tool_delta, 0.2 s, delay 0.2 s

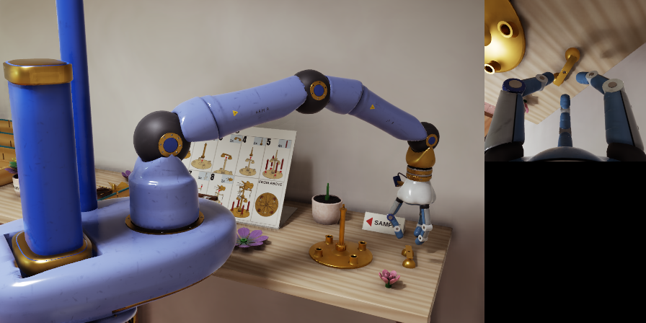R 433 526 1223, -1 100 -1, 97 1 -25, 41, tips 0 -29 146, 25 14 147, -25 14 147. Base. Camera 598, 0 27 96, 100 -1 0

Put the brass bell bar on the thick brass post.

R501501508500501500501t500500500i500500500m499501499
